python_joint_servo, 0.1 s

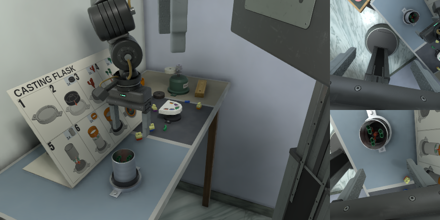R joints 86 21 -117 120 -66 -18 130, 389 -161 137, 0 0 -100, 83 -56 0, 82. L joints 126 4 -94 131 -63 25 -137, 316 28 423, 0 0 -100, 0 -100 0, 110. Torso joints 924. Base. Camera 391 451 519, -13 -87 -48, -99 16 -1
right.servo_j([1.494, 0.370, -2.047, 2.086, -1.154, -0.310, 2.263])
right.gripper.move(0.082)
left.servo_j([2.202, 0.062, -1.640, 2.289, -1.108, 0.445, -2.400])
left.gripper.move(0.110)
torso.move(0.924)
base.move(0.000, 0.000, 0.000)

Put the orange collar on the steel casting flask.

right.servo_j([1.515, 0.522, -2.077, 2.217, -1.156, -0.353, 2.227])
left.servo_j([2.203, 0.063, -1.639, 2.290, -1.108, 0.446, -2.399])
